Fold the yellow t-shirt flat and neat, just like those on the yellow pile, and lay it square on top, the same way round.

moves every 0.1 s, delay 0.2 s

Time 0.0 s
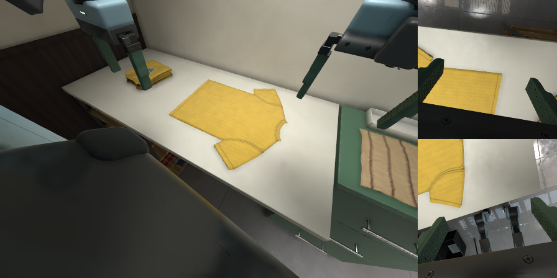C553 R556539294500600499579499438110e594499230 L456541325500600501421500562110e384501304 E538553

hold
B502502502
B506507509
B511515517
B517522525
B521527531
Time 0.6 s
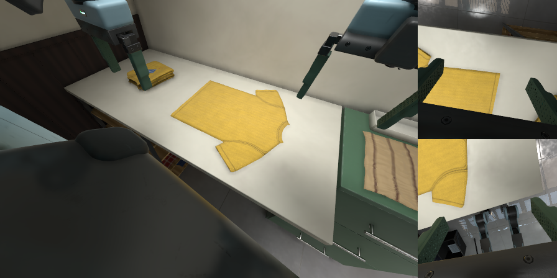C552 R556539294500600500579500439110e594500229 L456541325500600501421499562110e384501304 E538553

B523531535
B525533537
B525533537
B524531535
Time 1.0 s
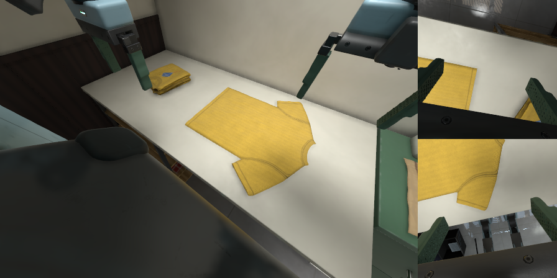C552 R556539294500600499579500439110e595499226 L456541325500600501421500562110e385501303 E538553

B521528532
B517523527
B513517519
B507509510
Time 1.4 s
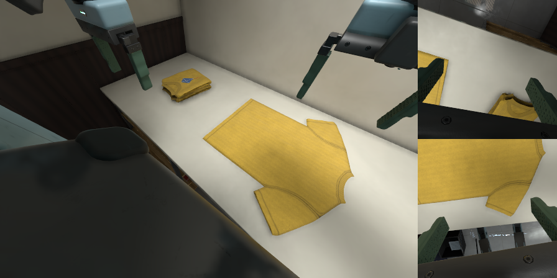C553 R556539294500600499579499438110e595499226 L456541325500600501421500562110e385501303 E538553

hold
hold
hold
hold
